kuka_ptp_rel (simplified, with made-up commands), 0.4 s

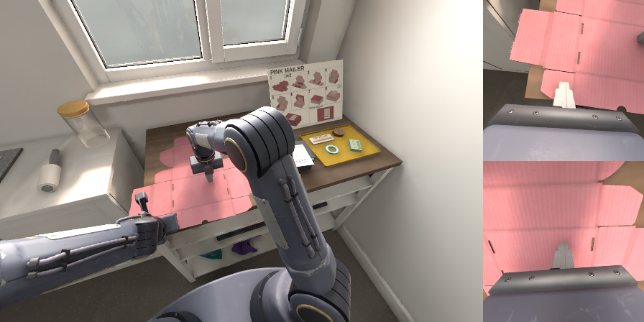R joints -41 49 -30 83 4 59 16, 512 -43 775, 1 0 -100, 1 -100 0, 0. L joints -40 14 -16 142 -91 26 105, 375 134 778, 55 1 -84, 2 -100 0, 0. Torso joints 342. Base. Head -18 47. Camera 47 -25 1356, 65 -21 -73, -31 -95 0

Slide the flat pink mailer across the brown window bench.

R: PTP_REL {A1 -0.64, A2 -0.39, A3 0.63, A4 0.99, A5 -0.65, A6 -0.38, A7 -1.33}
L: PTP_REL {A1 -1.91, A2 -0.89, A3 1.37, A4 1.99, A5 1.23, A6 2.76, A7 3.66}
L: GRIP(0.3)
